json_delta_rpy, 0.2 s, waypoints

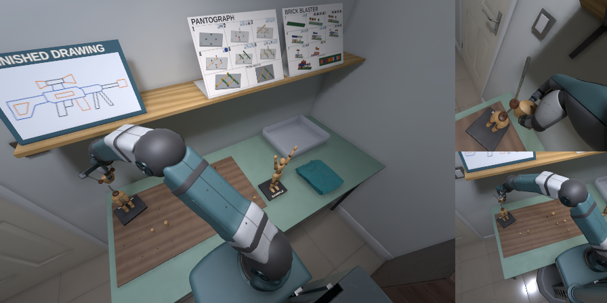R 637 403 332, -5 9 -99, 90 43 -1, 17, tips 15 25 124, 15 68 125, 6 45 63. Base. Head -28 47. Camera 11 136 947, 61 -32 -73, -46 -89 0

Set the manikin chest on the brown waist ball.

{"arm": {"position": {"x": 0.8, "y": 22.4, "z": 9.5}, "rotation": {"roll": 0.5, "pitch": -0.3, "yaw": 1.4}, "grip": 0.02, "thumb": {"thumb_x": 0.2, "thumb_y": 10.7, "thumb_z": -2.6}, "index": {"index_x": 1.3, "index_y": -9.4, "index_z": -2.4}, "middle": {"middle_x": 0.0, "middle_y": 0.0, "middle_z": -0.1}}}
